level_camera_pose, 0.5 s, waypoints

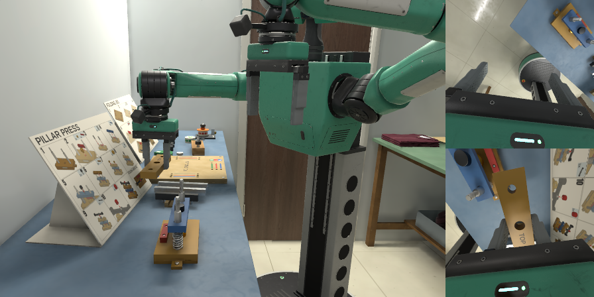R -171 261 862, 0 100 2, -100 0 8, 40. L 92 83 606, 0 100 0, -54 0 84, 110. Base. Camera 431, 0 24 97, 100 -2 0
R457565465500600502400500508040 L523521401500600500446500584110 B500500500

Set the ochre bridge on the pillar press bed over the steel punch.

R458564431500600501400500495030 L523521402
